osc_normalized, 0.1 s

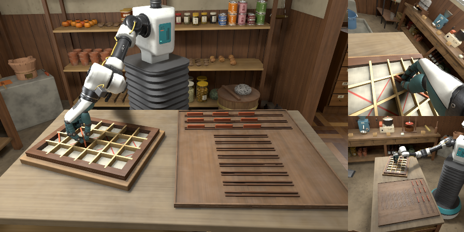R 457 -674 58, 13 1 -99, -22 -98 -4, 0, tips 15 39 125, 21 54 125, 5 54 124, -9 38 59, -21 38 55. Base. Camera 1192 -869 531, -67 55 -50, 65 76 -3

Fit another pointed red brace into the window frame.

[0.004, -0.002, -0.013, 0.012, 0.050, 0.000, 1.00, 0.000, 0.000, 0.000, 0.000, 0.000, 0.000, 0.000, 0.000, 0.000, 0.000, 0.000, 0.000, 0.000, 0.000, 0.000, 0.000, 0.000, 0.000]
